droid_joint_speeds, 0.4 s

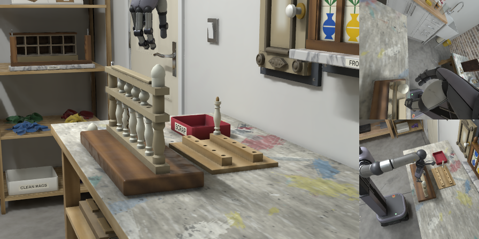R joints 139 40 33 66 -60 -104 145, 509 -350 305, 24 20 -95, -72 -62 -31, 43, tips 12 12 105, 20 67 105, 5 67 106, -8 34 55. Torso joints 827. Base. Camera 166 -1393 364, 34 92 -20, 94 -35 0

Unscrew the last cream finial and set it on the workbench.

[-0.08, 0.03, -0.16, 0.20, 0.03, 0.31, 0.09, 0.48, 0.000, 0.000, 0.000, 0.000, 0.000, 0.000, 0.000, 0.000, 0.000, 0.000, 0.000, 0.000, -0.001, 0.000, 0.000, 0.000]
